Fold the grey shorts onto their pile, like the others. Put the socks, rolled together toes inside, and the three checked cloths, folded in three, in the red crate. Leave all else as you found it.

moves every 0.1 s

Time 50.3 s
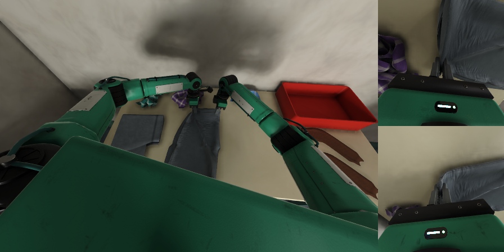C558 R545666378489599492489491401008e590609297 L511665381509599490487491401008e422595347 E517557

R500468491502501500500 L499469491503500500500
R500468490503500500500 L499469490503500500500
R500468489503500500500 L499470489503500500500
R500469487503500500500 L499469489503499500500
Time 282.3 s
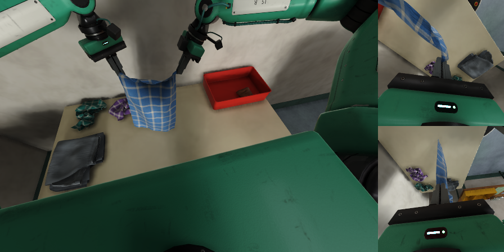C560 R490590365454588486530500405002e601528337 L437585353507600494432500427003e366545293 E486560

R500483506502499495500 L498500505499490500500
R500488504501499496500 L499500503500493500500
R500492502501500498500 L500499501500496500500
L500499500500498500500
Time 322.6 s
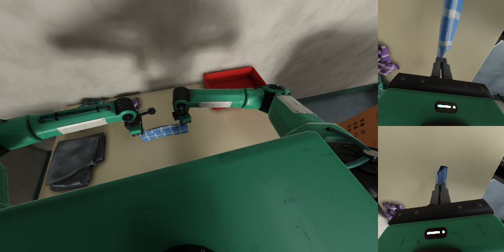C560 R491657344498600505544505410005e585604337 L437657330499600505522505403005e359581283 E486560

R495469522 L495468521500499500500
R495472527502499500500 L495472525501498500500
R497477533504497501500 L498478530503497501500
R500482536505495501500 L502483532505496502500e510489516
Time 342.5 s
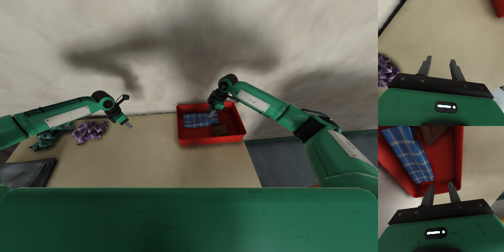C555 R530648375471596499504500400036e612600310 L411658364511599510569500428048e350579286 E500554

B494562511
B494566512
B494568512
B493569512
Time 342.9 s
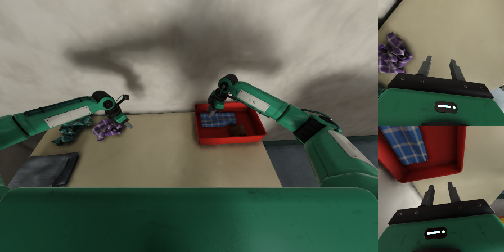C555 R530648375471596499504500400036e613600310 L411658364511599510569500428048e351579287 E500554

B493569512
B494567512
B494563511
B494559511
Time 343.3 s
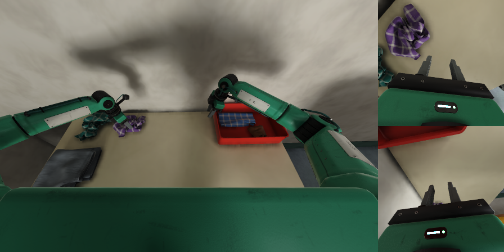C555 R531648375471596499504500400036e613600310 L411658364511599510569500428048e352579287 E500554

B495553510
B496546508
B497538507
R503500499500500501500 B498530505
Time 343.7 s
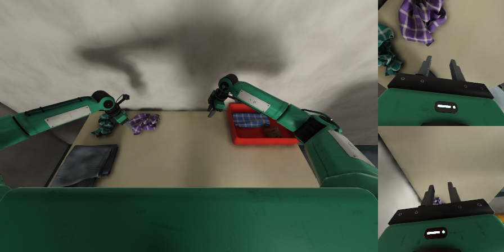C555 R531648375471596499504500400036e614600310 L412658364511599510569500428048e352579287 E500554

B498520504
B499511502
hold
hold
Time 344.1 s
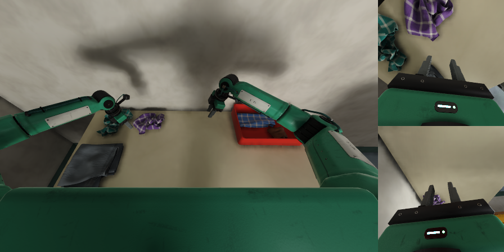C555 R531648375471596499504500400036e614601310 L412658364511599510569500428048e352579287 E500554

hold
hold
R498498499
hold
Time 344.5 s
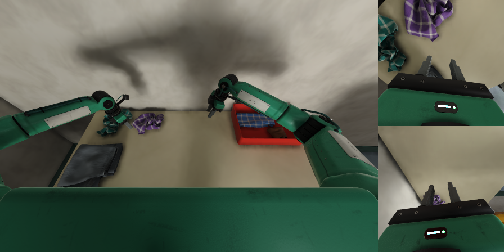C555 R530648375470596499504500400036e613601310 L411658364511599510569500428048e351579287 E500554

hold
hold
hold
R501503499e498505501 L501503499e502505502
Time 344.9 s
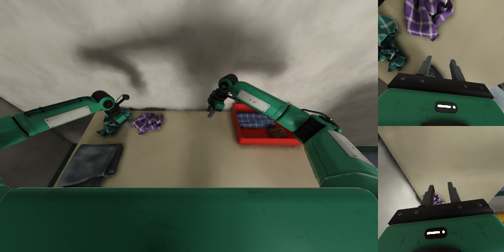C555 R530648375470596499504500400036e613600310 L411658364511599510569500428048e351579287 E500554

R500511499e498512501 L500510499e502513502
R500519498e498519501 L500518499e502520502
R501524499e498522501 L501524499e502523503
R501525499e498523501 L501525499e502524503
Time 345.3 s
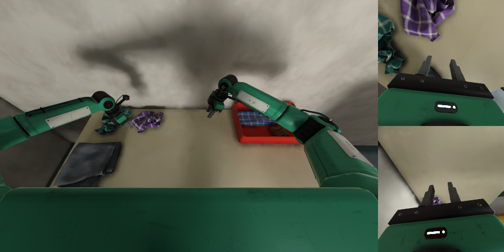C555 R530649375470596499504500400036e613601310 L411659364511599510569500428048e351579287 E500554

R501523499e498523501 L501522499e502524503
R501520499e498523501 L501521498e502523502
R501519499e498522501 L501520498e502522502
R501520498e498521501 L501519499e502522502
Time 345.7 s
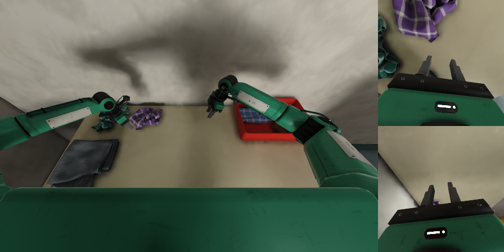C555 R530650375470595499504500400036e612601310 L411660364511599510569500428048e351579287 E500554

R500519499e498520501 L501518499e502521502
R501516499e498519502 L501516499e501519502
R501510499e499516502 L500510499e500516502
hold
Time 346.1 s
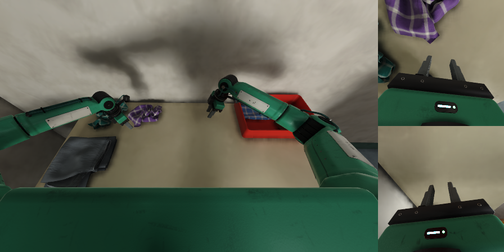C555 R530649375470596498504500400036e613601310 L411659364511599510569500428048e351579287 E500554

hold
hold
L501500499
hold
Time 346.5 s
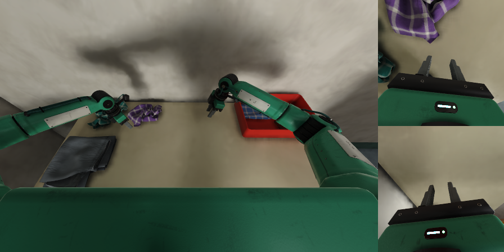C555 R530648375470596499504500400036e613601310 L411658364511599510569500428048e351579287 E500554

L502499501
L504497504
L507495509501500499500
L512494517
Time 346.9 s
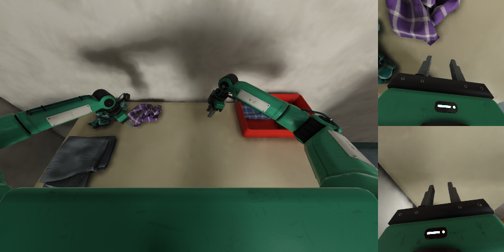C555 R530648375470596499504500400036e613601310 L412657366511599510569500428048e352579288 E500554

L517493525502500499500
L521492530502500499500
L523493532502500498500
L524494532502500498500
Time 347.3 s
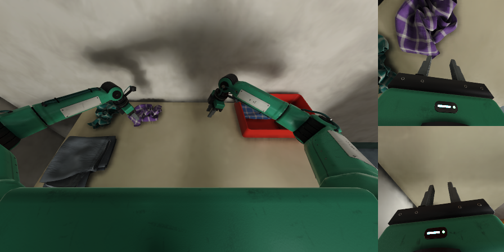C555 R530648375470596499504500400036e613601310 L421654379514598513569500428048e359581298 E500554

L524496532502499498500
L524498533503499498500e526505527
L525499534503500498500e528504527
L526501533503500498500e531506527
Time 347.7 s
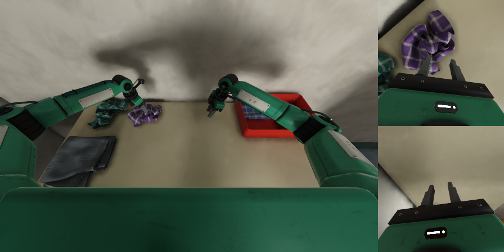C555 R530648375470596499504500400036e613600310 L431654394517597516570500428048e370583309 E500554

L526504533503500498500e533507526
L525505532503500498500
L523507531503500498500
L520510529503500498500
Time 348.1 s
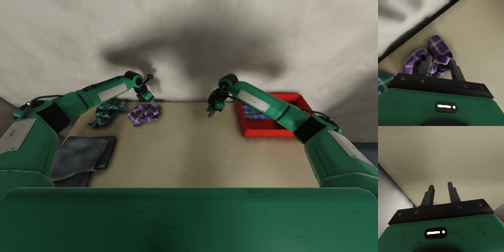C555 R530648375470596499504500400036e613601310 L442656408520596519569500428048e383586318 E500554

L516515525
L512520520
L508522515
L504516510
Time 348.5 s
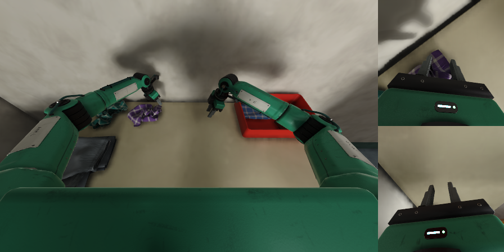C555 R530648375470595499504500400036e612600310 L448665417521596520569500428048e397591324 E500554

L502509505
hold
hold
hold
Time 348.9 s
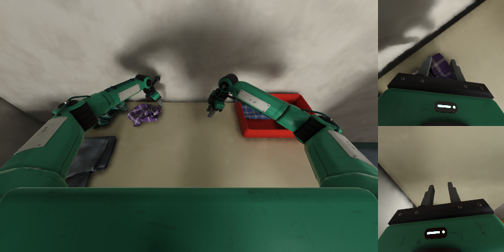C555 R530648375470595499504500400036e613600310 L448667419521596520569500428048e399593325 E500554

hold
hold
hold
L499499499
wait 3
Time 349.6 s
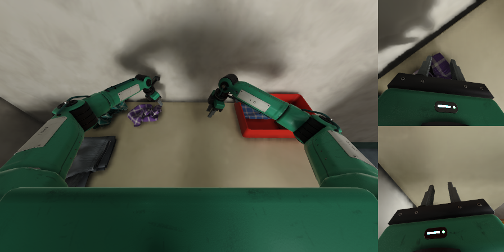C555 R530648375470595499504500400036e613601310 L448667419521596520569500428048e399593325 E500554

L501502500500497500500
L502507501499493500503
L503513502499489501500
L502517503499486502503
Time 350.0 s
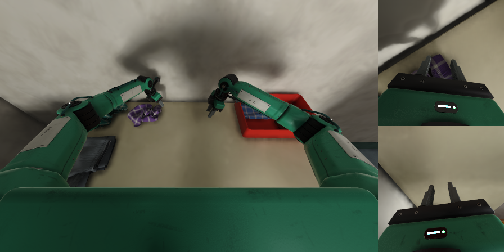C555 R530648375470595499504500400036e613601310 L449671420519596521576500435051e402594325 E500554

L502519502499489501500
L500518500499494501500
L500515498
L500509498
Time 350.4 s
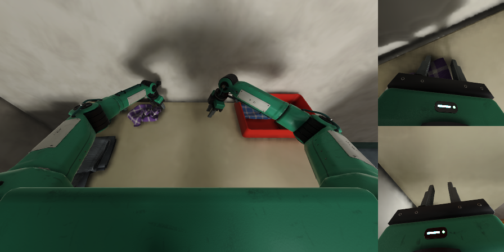C555 R530648375470595499504500400036e612600310 L449679421515597521583500444052e408598326 E500554

L500504498
hold
hold
L500504498500500499491
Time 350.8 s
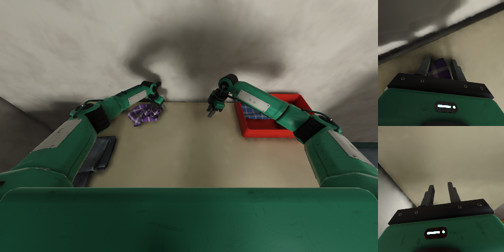C555 R530648375470595499504500400036e612601311 L449679422514596522583501444052e409598326 E500554

hold
hold
hold
L501504497499500500490
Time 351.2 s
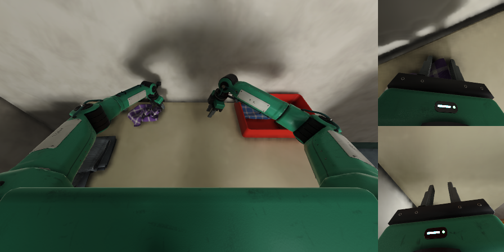C555 R530648375470595499504500400036e612601311 L449679422515596523583501444044e408598326 E500554

hold
L501503498500500500490
hold
L499503498500500499490
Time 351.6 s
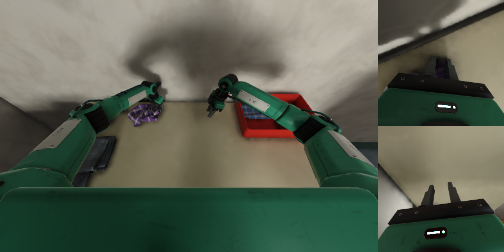C555 R530648375470595499504500400036e612601311 L449679421514596522583501444025e408598326 E500554

L499503498500500499490
hold
L500503498500500500492
L500503498500500500492
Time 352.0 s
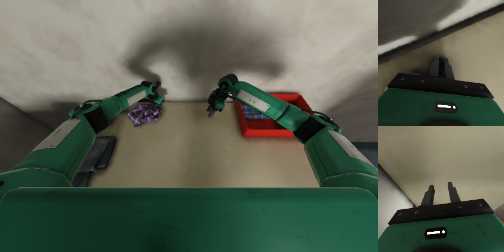C555 R530648375470595499504500400036e612601310 L448679422515596523583500444012e408598326 E500554

L501503497499501500497
Le507499503
L501503497500500500494
hold
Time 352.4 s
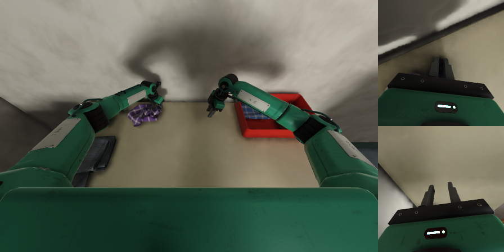C555 R530648375470595499504500400036e612601310 L448679421515596523583501444011e407597326 E500554

L500503497499500500495
L501503497499500500495
L500503497500500500495
hold
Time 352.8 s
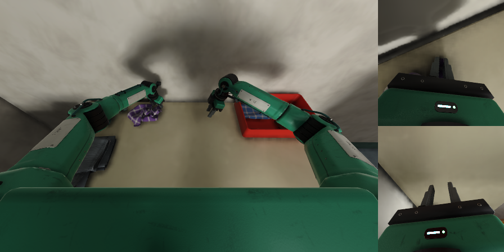C555 R530648375470595499504500400036e612600310 L449679421514596523583501444010e407597326 E500554

hold
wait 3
L500501497
L500499496
L499495494
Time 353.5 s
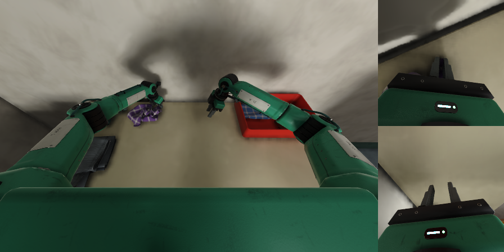C555 R530648375470595498504500400036e612600310 L449678420515596522583500444010e407597326 E500554

L497489493
L496484493
L498483493
L498483494
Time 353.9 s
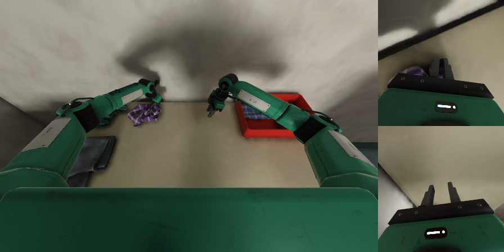C555 R530648375470595499504500400036e613600310 L447674418515596523583501444010e401594325 E500554

L499483494
L499483494
L500483493
L499484494
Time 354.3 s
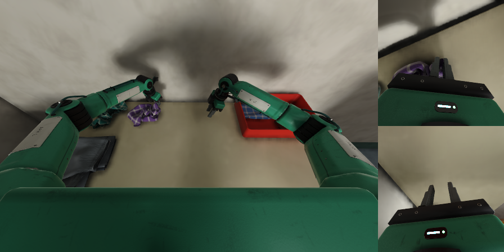C555 R530648375470595499504500400036e613600310 L447666416515596522583501444010e396591323 E500554

L500486495
L500490497
L500493498
hold
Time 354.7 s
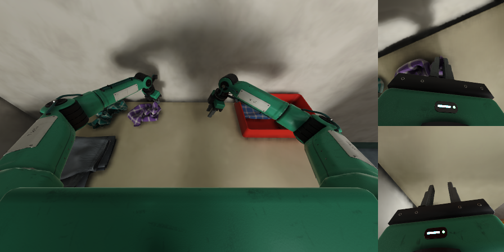C555 R530648375470595499504500400036e613600310 L447662415515596522583500444010e394589323 E500554

hold
hold
L500499498
R501499498500500501500 L499496497500501500500
R502499496 L498491495499503500500
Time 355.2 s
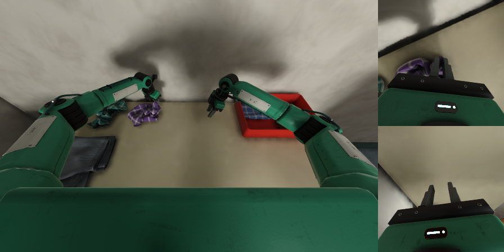C555 R531648375470595498504500400036e613600310 L447661414515596522582500443010e393589323 E500554

R503499493500501503500 L498483492499505500500e495490501
R504498490500501505500 L498476489499506501500
R506498487500501506500 L497470486499508502500
R507498487500501506500 L498468483498509501500
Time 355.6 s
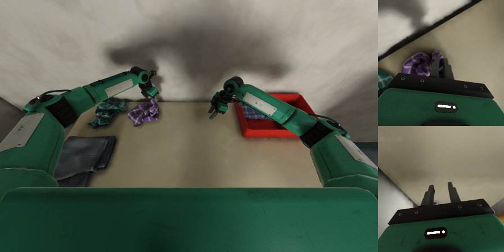C555 R532648371463593499502500400036e617602306 L445651410515597519576501435010e388584322 E500554

R507498487500501506500 L498467482498509501500
R507498488500501506500 L499468481498510501500
R507497489500501507500 L501469480498510501500
R507497489499501507500 L502469480498510502500e491484497
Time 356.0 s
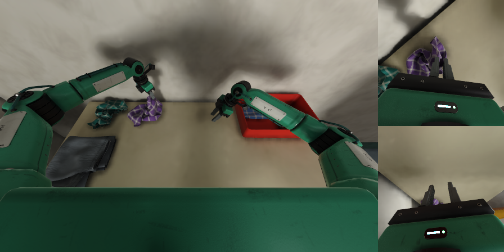C555 R535647366454589500501500400036e624603299 L445638402516598514566500425010e381578319 E500554

R508497490500501506500 L504470479499511502500e492485497
R507497490500501507500 L505470478499511501500e492485497
R507498490500502507500 L506471476499511501500e493488497
R507497490500502507500 L507471476499510502500e495489498
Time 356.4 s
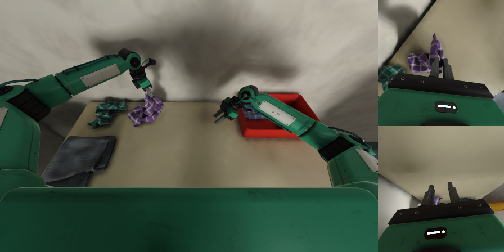C555 R538646362446584501498500400036e629604292 L447625392515598510553501415010e376572317 E500554

R507496490500501506500 L509471476499510502500e497490499
R507497491500501506500 L509472475498511501500e497489499
R506497490500501507500 L509473475498511501500
R506497489500501507500 L509474475499510502500
